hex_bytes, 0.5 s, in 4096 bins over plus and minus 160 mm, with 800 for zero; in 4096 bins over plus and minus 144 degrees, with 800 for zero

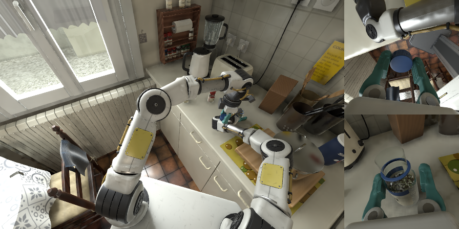R 412 656 561, 84 21 49, 51 0 -86, 56. L 236 489 407, 0 100 0, -11 0 -99, 34. Camera 698, 0 76 65, 100 0 0

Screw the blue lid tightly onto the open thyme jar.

8068007FE7FE8047FC996800800800800800800AAB
